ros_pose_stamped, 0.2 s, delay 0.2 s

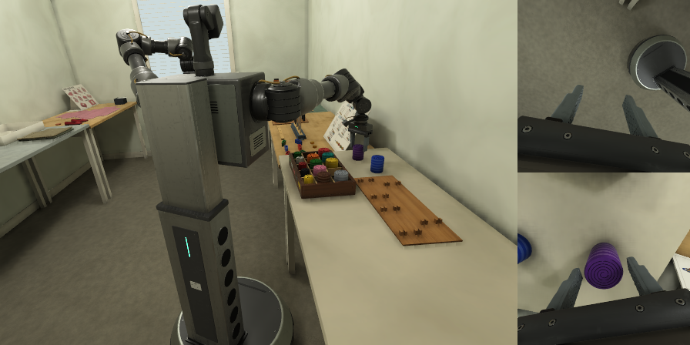R 677 -416 65, 0 0 -100, 54 84 0, 70. L 436 361 292, 0 0 -100, -75 -66 0, 62. Base. Camera -768 -589 571, 81 42 -41, 43 -90 -7
right_pose: {position: {x: 0.6773, y: -0.4159, z: 0.0648}, orientation: {x: -0.280, y: -0.960, z: 0.000, w: 0.002}}
right_gripper: {position: 0.0697}
left_pose: {position: {x: 0.4360, y: 0.3605, z: 0.2924}, orientation: {x: 0.912, y: -0.411, z: 0.002, w: 0.000}}
left_gripper: {position: 0.0618}
base: {forward: 0.0000, left: 0.0000, turn_left: 0.000}

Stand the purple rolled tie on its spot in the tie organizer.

right_pose: {position: {x: 0.6773, y: -0.4157, z: 0.0644}, orientation: {x: -0.280, y: -0.960, z: 0.000, w: 0.001}}
right_gripper: {position: 0.0487}
left_pose: {position: {x: 0.4358, y: 0.3606, z: 0.2925}, orientation: {x: 0.912, y: -0.411, z: 0.002, w: 0.000}}
